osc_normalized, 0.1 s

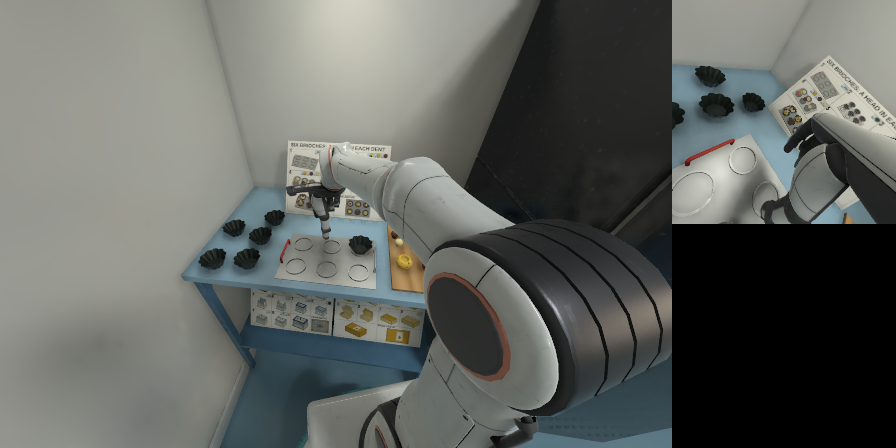R 614 89 969, -2 -1 -100, 99 13 -2, 64, tips 21 8 177, 21 125 178, 9 62 105, -14 57 94, -30 55 84. Base. Head -10 39. Camera 25 142 1441, 76 -14 -63, -17 -98 0

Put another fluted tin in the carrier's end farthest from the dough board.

[0.045, 0.130, -0.009, -0.003, 0.000, 0.038, 0.06, 0.000, 0.000, 0.000, 0.000, 0.000, 0.000, 0.000, 0.000, 0.000, 0.000, 0.000, 0.000, 0.000, 0.000, 0.000, 0.000, 0.000, 0.000, 0.000, 0.000]
